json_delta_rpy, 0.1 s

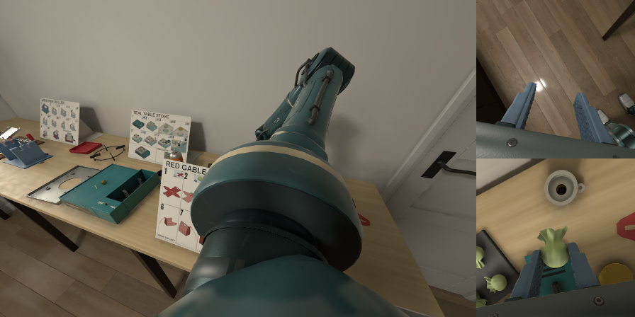R 112 -716 108, 4 -28 -96, -97 20 -10, 33. L 461 250 119, 36 -17 -92, -71 -69 -15, 50. Base. Head -74 35. Camera 53 -85 588, 22 -78 -58, -96 -27 0

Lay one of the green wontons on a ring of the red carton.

{"right": {"position": {"x": -10.5, "y": 1.0, "z": -0.3}, "rotation": {"roll": 0.2, "pitch": 0.3, "yaw": -4.0}, "grip": 0.29}}
